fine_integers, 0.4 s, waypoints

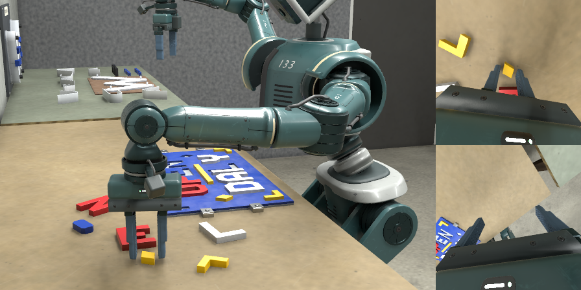R 301 -474 230, 0 0 -100, -51 -86 0, 110. L 531 497 20, 0 0 -100, 98 -22 0, 34. Base. Camera 670 1396 422, -27 -93 -25, -96 27 0
30088,-47394,22990,30287,-8243,6,11000,53119,49659,2002,24542,19587,-11,3380,0,0,0

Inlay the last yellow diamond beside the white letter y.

30088,-47396,22991,30288,-8243,7,11000,53125,49655,2026,24542,19582,-7,1680,-10,-16,-1
